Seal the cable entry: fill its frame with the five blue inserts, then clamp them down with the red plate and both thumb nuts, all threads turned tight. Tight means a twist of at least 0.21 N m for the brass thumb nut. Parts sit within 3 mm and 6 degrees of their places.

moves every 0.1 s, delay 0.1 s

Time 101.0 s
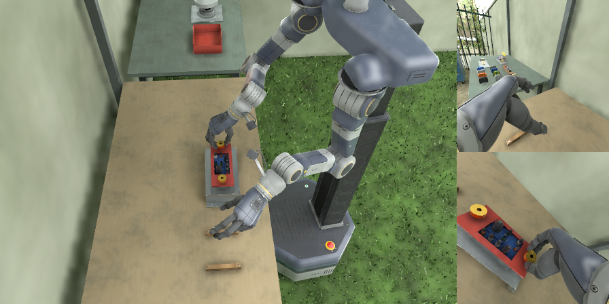C551 R490761476498600501402499481021t514528624i524565625m506564625r490543556l478541551e524737555 L490733381425566498521527594086t515504625i524403625m506403625r490460566l479461559e588750446

hold
Rt502510498i499494499m500495499 L501499502499501499500t500497500i500504500m500504500
Rt501503499i500498499m500498499 L500499507496504495500t500489500i500512500m500512500
Rt500499500i500501500m500501500 L499498516492509490500i500512500m500512500
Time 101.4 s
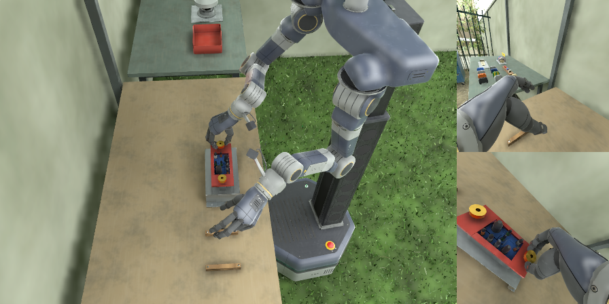C551 R490761476498600501402499481021t515528624i524565626m506564625r490543556l478541551e524737554 L490733382426568498523528593081t515502625i524406625m506405625r490460566l479461559e588750446

R500500501500498500500t500498500i500502500m500502500 L498497527485518483500t500490500i500510500m500511500
R500500501500495500500t500497500i500503500m500503500 L497497537481526477500t500497500m500505500
R499499501500489500500t500496500i500504500m500504500 L496497542480532475500t500497500m500503500
R498499501499484499500t500488500i500512500m500513500r500500503l500500503 L496497544482536475500t500498500
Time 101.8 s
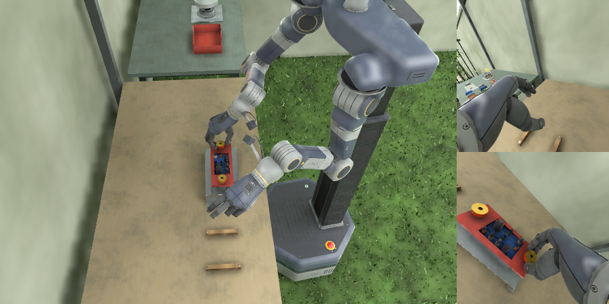C551 R489761476498600502403499475027t514525624i524568625m506567625r490543556l478541551e524737555 L490733395448585499559536572059t515491625i524418625m506418625r490460566l479461559e586750443

R497499501499482499500t500488500i500513500m500514500r500499504l500499503 L496498544485538477500t500497500e471495470
R497499501499483499500r500498507l501498506 L496499545488539479500t500499500i500501500m500501500
R498499500500488500500 L498503544491539481500t500490499i500506499m500506499r500500498l500500499
R499499500500493500500t501499500r500500503l500500503 L498507545494540483500t500496500i500502500m500502500r500501500l501500500
